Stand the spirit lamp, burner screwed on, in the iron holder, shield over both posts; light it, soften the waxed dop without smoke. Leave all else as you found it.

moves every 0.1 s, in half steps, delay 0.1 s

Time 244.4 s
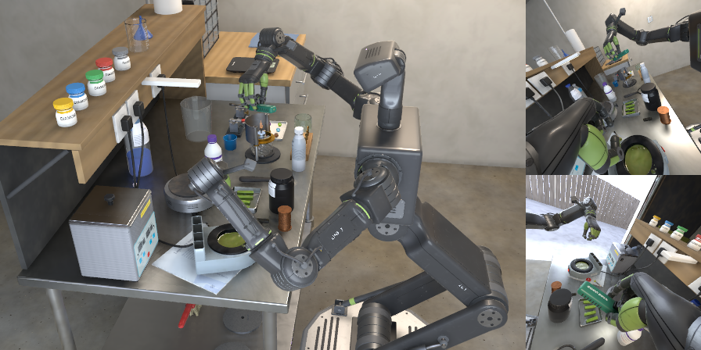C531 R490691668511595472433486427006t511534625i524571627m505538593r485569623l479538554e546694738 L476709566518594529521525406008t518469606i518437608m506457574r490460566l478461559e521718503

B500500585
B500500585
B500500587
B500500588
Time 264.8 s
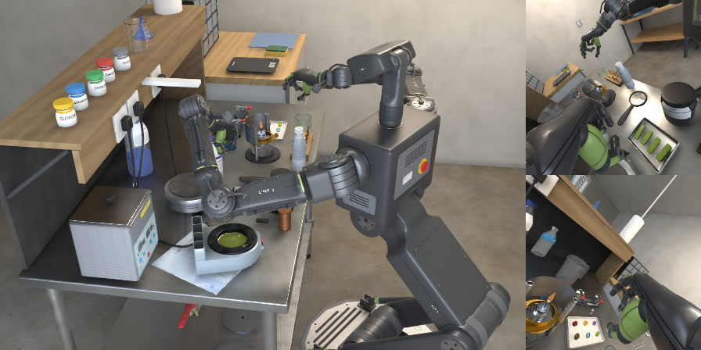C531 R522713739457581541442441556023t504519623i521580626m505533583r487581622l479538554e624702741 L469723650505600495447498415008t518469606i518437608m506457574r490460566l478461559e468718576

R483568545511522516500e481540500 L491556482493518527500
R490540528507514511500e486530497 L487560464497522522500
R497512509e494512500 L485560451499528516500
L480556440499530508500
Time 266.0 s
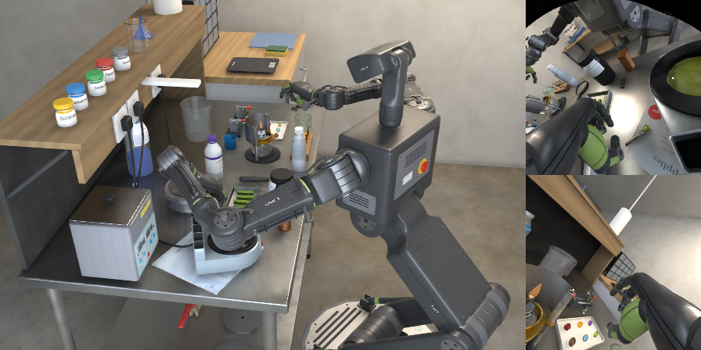C531 R520723745456575550453434558023t504519623i521580626m505533583r487581622l479538554e622707741 L454754616498600500408498460008t518469606i518437608m506457574r490460566l478461559e474721552

hold
L502498501
hold
hold
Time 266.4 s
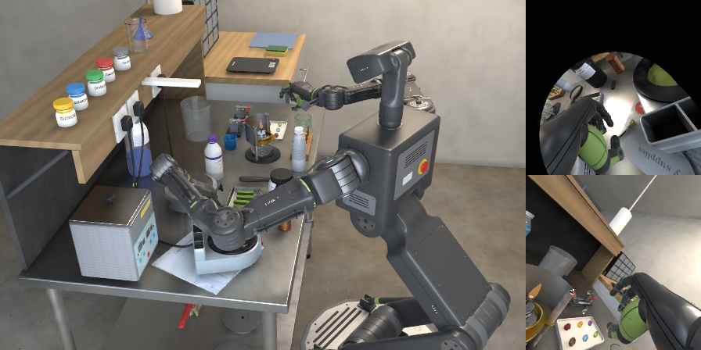C531 R520723745456575550453434558023t504519623i521580626m505533583r487581622l479538554e622707741 L453756612501600500406500465008t518469606i518437608m506457574r490460566l478461559e474720551

hold
hold
R504498499
hold
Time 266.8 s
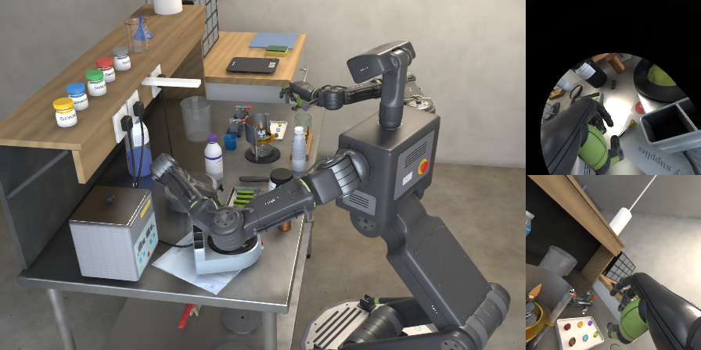C531 R520723745456575550453434558023t504519623i521580626m505533583r487581622l479538554e622707741 L453757612500600500406500465008t518469606i518437608m506457574r490460566l478461559e474720551

R504498501
L500498500
hold
L504508499
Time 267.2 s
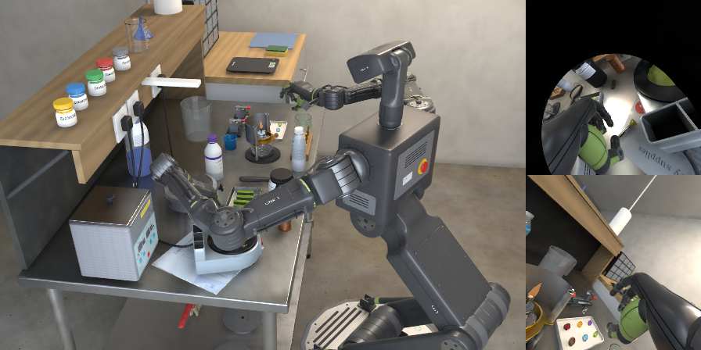C531 R520723746456575550453434558023t504519623i521580626m505533583r487581622l479538554e622707741 L453757612500600500406500465008t518469606i518437608m506457574r490460566l478461559e474720551

L511524499500502500500
L513536500
L508538501
L506528500
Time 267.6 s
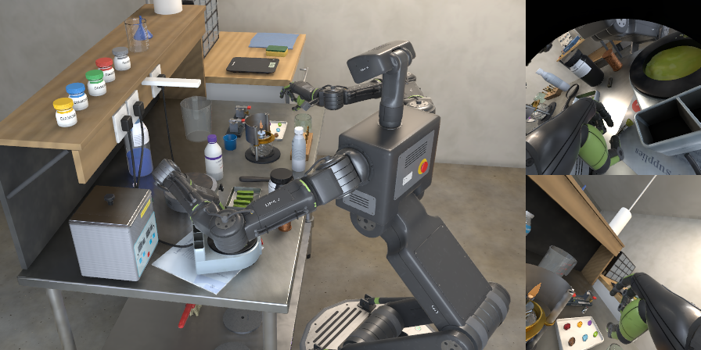C531 R520723746456575550453434558023t504519623i521580626m505533583r487581622l479538554e622707741 L454762612501600499406500466008t518469606i518437608m506457574r490460566l478461559e475722551

L504510499502502501500
hold
L502496501
L502498501
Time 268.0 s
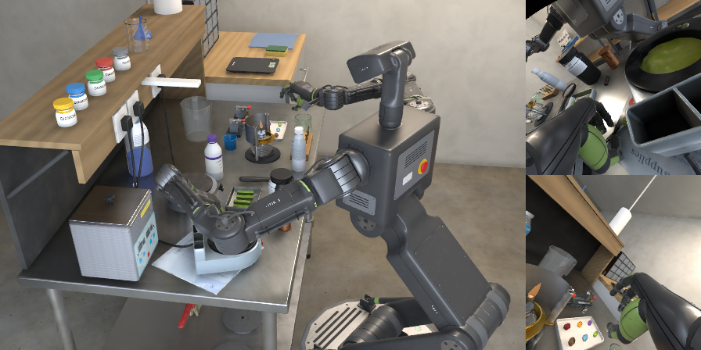C531 R520723746456575550453434558023t504519623i521580626m505533583r487581622l479538554e622707741 L455765612500600500406500467008t518469606i518437608m506457574r490460566l478461559e475723550

L502500501
L502504501
L502508501
L503510499
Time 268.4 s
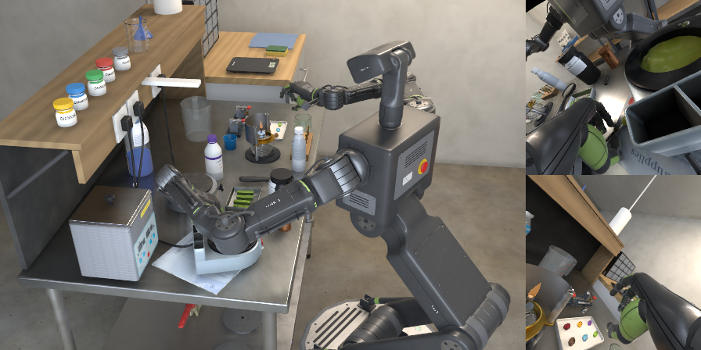C531 R520723746456575550453434558023t504519623i521580626m505533583r487581622l479538554e622707741 L455766612500600500406501467008t518469606i518437608m506457574r490460566l478461559e475723550

L502498501
Lt500500501
Lt500500501
hold
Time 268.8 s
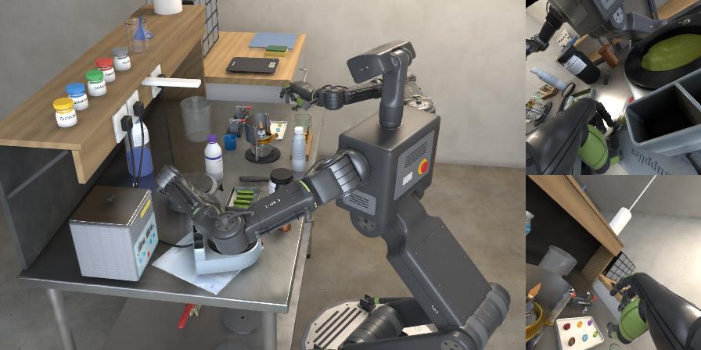C531 R520723746456575550453434558023t504519623i521580626m505533583r487581622l479538554e622707741 L455766612500600500406500467007t518469606i518437608m506457574r490460566l478461559e475724550

hold
hold
Lt500499500i500501500
Lt500495500i501505500
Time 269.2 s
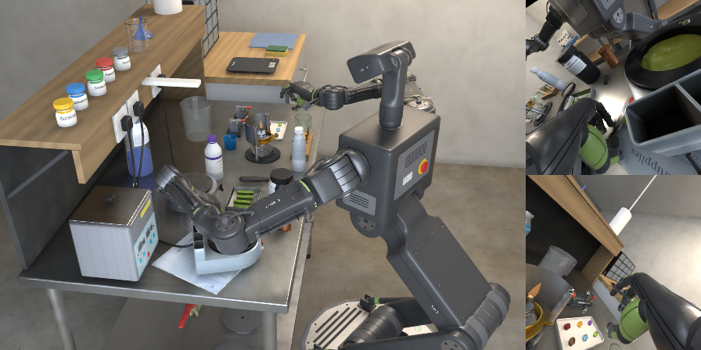C531 R520723746456575550453434558023t504519623i521580626m505533583r487581622l479538554e622707741 L455766612500600500406500467007t518469606i518437608m506457574r490460566l478461559e475724550

hold
Li499500500
Li500499499
Lt500499500
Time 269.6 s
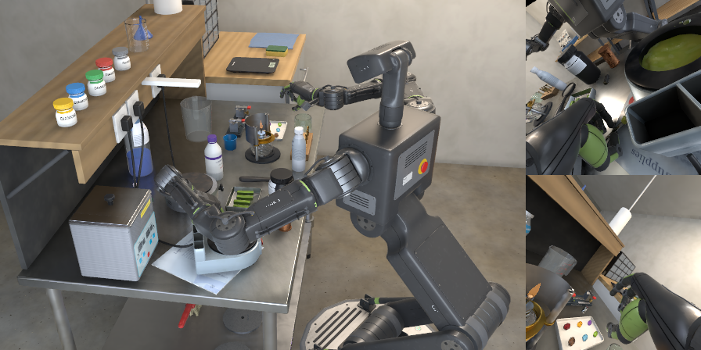C531 R520723746456575550453434558023t504519623i521580626m505533583r487581622l479538554e622707741 L455766612500600500406500467001t518464606i518439608m506457574r490460566l478461559e475724550

Lt500503500i500501500
L503500499t500501499i500504499m500500499r500500499l501500499
Lm500500497r500500497l501500497
hold
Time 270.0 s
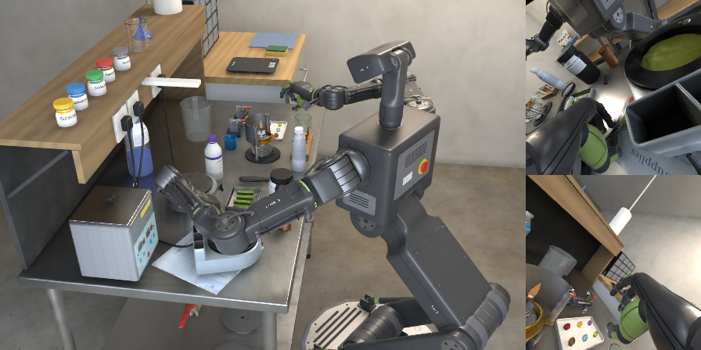C531 R520723746456575550453434558023t504519623i521580626m505533583r487581622l479538554e622707741 L455767612500600500406500467002t517465605i518440608m506457574r490460566l479461559e475724550

Lm500500497r500500497l500500498
Lt500499500m500500497r500500497l500499498
L501500498i500503499m500500497
Lm500500497r500499497l500499498
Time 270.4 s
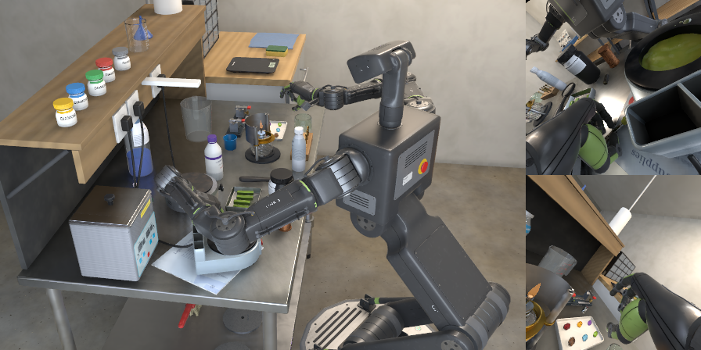C531 R520723746456575550453434558023t504519623i521580626m505533583r487581622l479538554e622707741 L455767612500600500406500467001t518464605i518441607m506456569r490460561l479460555e475724550

Lt501498499m500500497l500499498
Li501503498m500500497r500499497l500499498
L501500498t500498499i501504498m500500497l500499498
Lt500498500m500499498r500499498l500499498
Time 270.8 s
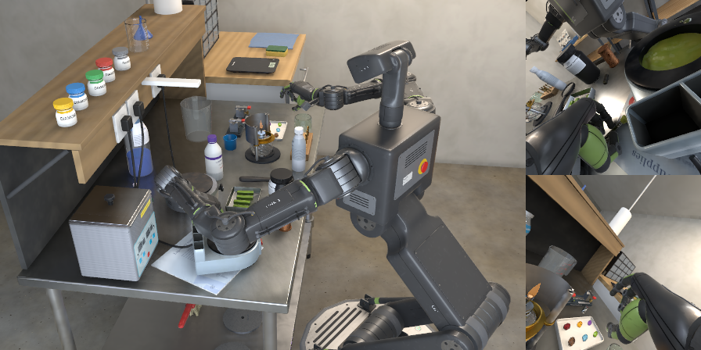C531 R520723746456575550453434558023t504519623i521580626m505533583r487581622l479538554e622707741 L455767612500600500406500467000t518462604i519442607m506456565r490459558l478459553e475724550

Lt500499500
L501500498m500499499r500499499
Lr499499499
Lt500499500i500504499
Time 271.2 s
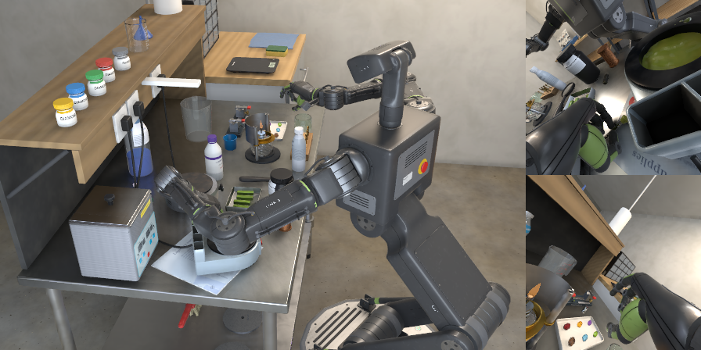C531 R520723746456575550453434558023t504519623i521580626m505533583r487581622l479538554e622707741 L455767612500600500406500467000t518462604i519443607m506455564r490458557l478458551e475724550

Lm500500499
Lr500499499
hold
Lt500498500
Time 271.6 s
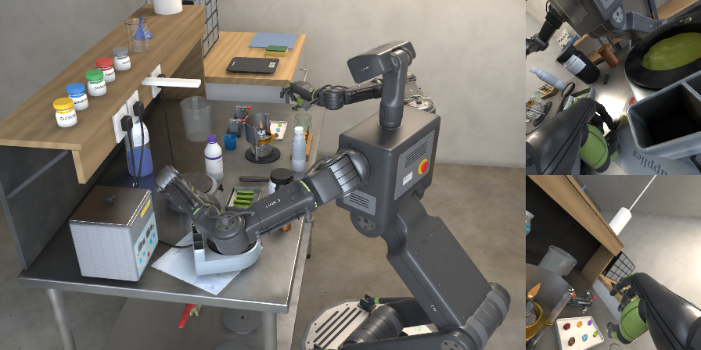C531 R520723746456575550453434558023t504519623i521580626m505533583r487581622l479538554e622707741 L455767612500600500406500467000t518461604i519443607m506455563r490457556l478458551e475724550

hold
hold
L501496498
L503488499i501504498
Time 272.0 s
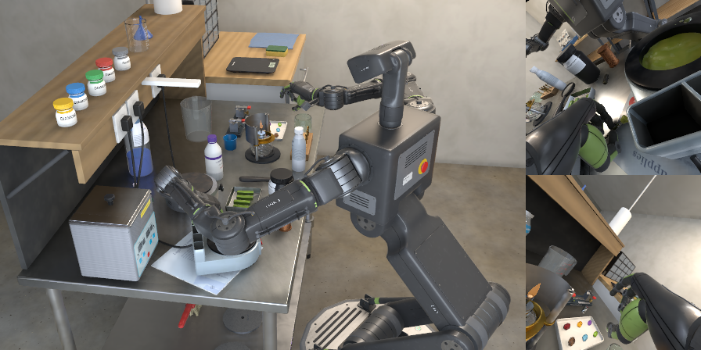C531 R520723746456575550453434558023t504519623i521580626m505533583r487581622l479538554e622707741 L455767612500600500406500467000t518461604i519443607m506455563r490457556l478458551e475724550

L503474499499500502500
L502454501t500499500i501503499m500500501
L502444501t500500501i500501500m500500502r500501502l501501501
L502462501m500501503r500501503l501501502
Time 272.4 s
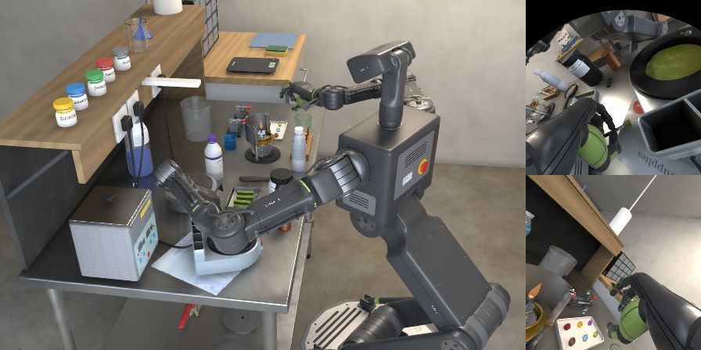C531 R520723745456575550453434558023t504519623i521580626m505533583r487581622l479538554e622707741 L455759612499600500406499466000t518462605i519445607m506455564r490457556l478458551e475721550

L502484501t500499500i500501500m500501503r500501503l501501503
Lm500501503
Lt500498499m500500502r500501501
Li500502499
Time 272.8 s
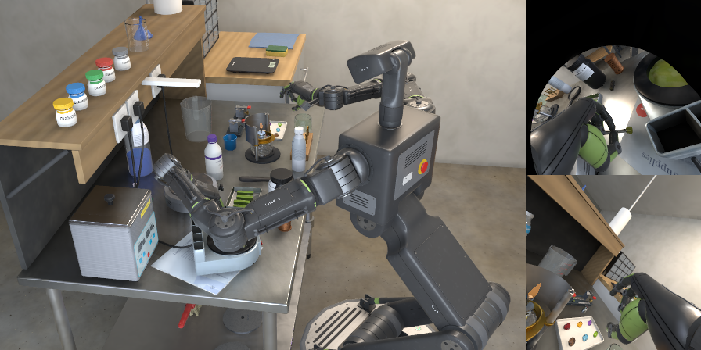C531 R520723746456575550453434558023t504519623i521580626m505533583r487581622l479538554e622707741 L454757612500600500406500467000t518462606i519444608m506456567r490458560l479459554e474721551

Lr500500501
hold
hold
Lm500500501
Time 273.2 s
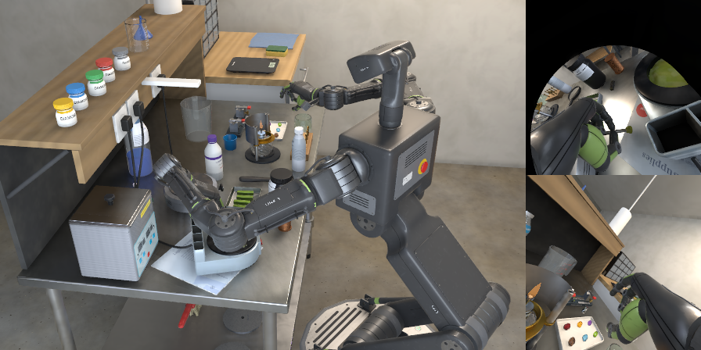C531 R520723746456575550453434558023t504519623i521580626m505533583r487581622l479538554e622707741 L455757612500600500406500467000t518462606i519444608m507456567r490459560l479459554e474721551

hold
hold
L519478532507490498500
L536460563514480496500
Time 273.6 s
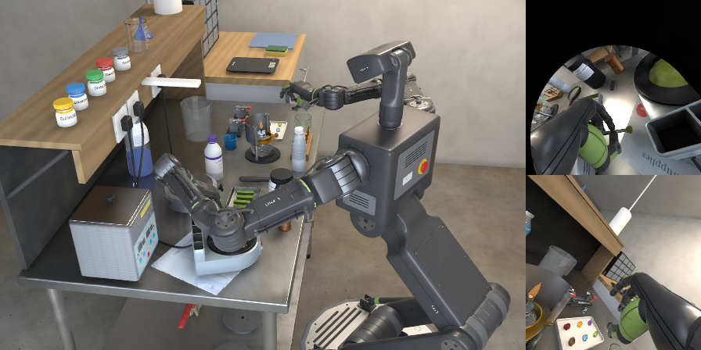C531 R520723746456575550453434558023t504519623i521580626m505533583r487581622l479538554e622707741 L455757613500600500406500466000t518462606i519444608m507456568r490459560l479459554e474721551

L543450578516476495500
L541450579517476493500
L536448580517478493500t500497498m500500499
L530448580517478493500i500503499r500500499l500500499
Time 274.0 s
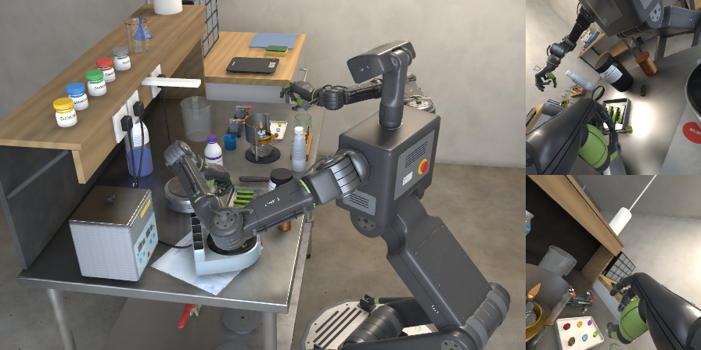C531 R520723746456575550453434558023t504519623i521580626m505533583r487581622l479538554e622707741 L464746632503599514414510449000t518461606i519444608m507456568r490458560l479459554e473722555

L526450580516478491500t500496498m500499498r500500498e489500532
L521450583514478490500i501504498m500499498r500499497l500500498
L516450584514476490500m500500497l500499498
L514452585514476490500i501503498m500500498r500499498
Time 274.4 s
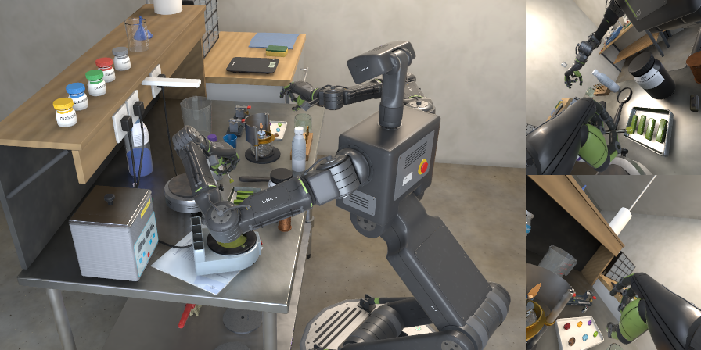C531 R520723746456575550453434558023t504519623i521580626m505533583r487581622l479538554e622707741 L468736648506597523423519439000t518461605i519444608m507455566r490458558l478459553e471722561

L516454585514476490500i500504498
L517458586513476487500m500499499l500500499
L523462588510474484500t501495498i501504498
L530470586508474484500m500500499r500499499
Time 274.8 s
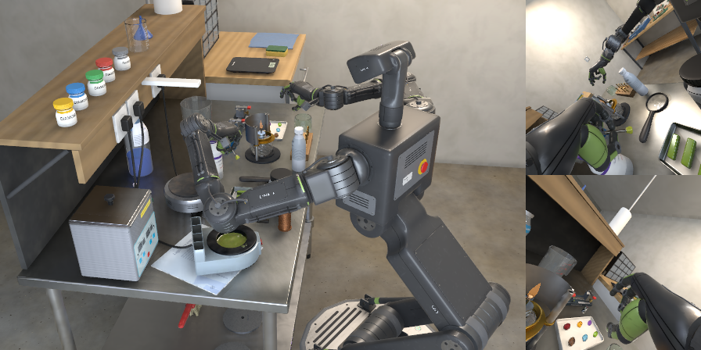C531 R520723746456575550453434558023t504519623i521580626m505533583r487581622l479538554e622707741 L471727668510594533438532428000t518461606i519445608m507455564r490457557l478458551e470723572

L539476585504474482500
L543484586503472480500e500498549
L535488590501472479500
L522490592499476478500
